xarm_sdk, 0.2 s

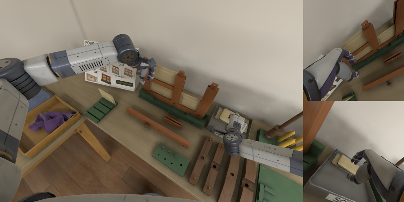R 533 -407 56, 47 -28 -84, 72 -43 55, 42, tips 15 18 124, 23 75 126, 6 75 125, -10 41 66, -21 39 60. L 607 64 275, -4 2 -100, -86 50 5, 30, tips 15 -25 125, 23 -69 125, 6 -70 125, -10 -40 66, -22 -39 59. Base. Head 4 50. Camera 127 6 697, 64 5 -77, 7 -100 0
right.set_servo_cartesian([533.4, -406.8, 56.2, 146.9, -0.3, 59.3])
right.set_gripper_position(376)
right.move_thumb(15.5, 17.9, 124.2)
right.move_index(23.4, 75.4, 125.7)
right.move_middle(6.3, 75.3, 125.2)
right.move_ring(-9.7, 40.5, 65.9)
right.move_little(-21.3, 39.0, 59.9)
left.set_servo_cartesian([606.9, 64.0, 274.5, 177.2, -0.2, -120.3])
left.set_gripper_position(263)
left.move_thumb(15.1, -24.6, 124.8)
left.move_index(23.5, -69.2, 125.3)
left.move_middle(6.3, -69.5, 125.3)
left.move_ring(-9.6, -40.2, 66.1)
left.move_little(-21.5, -39.2, 59.2)
base.move(0.0, 0.0, 0.0)
head.move(4.1, 50.1)

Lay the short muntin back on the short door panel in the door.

right.set_servo_cartesian([520.6, -392.0, 95.7, 148.7, -0.2, 59.3])
right.move_thumb(15.5, 17.3, 124.7)
right.move_index(23.1, 75.5, 125.8)
right.move_middle(5.7, 75.5, 125.3)
right.move_little(-21.1, 39.0, 60.0)
left.set_servo_cartesian([618.4, 120.3, 256.9, 177.5, -0.1, -120.3])
left.set_gripper_position(267)
left.move_thumb(15.1, -24.1, 124.5)
left.move_index(23.5, -69.9, 125.1)
left.move_ring(-9.6, -39.7, 65.5)
left.move_little(-21.4, -39.3, 59.2)
base.move(-0.1, 0.0, 0.0)
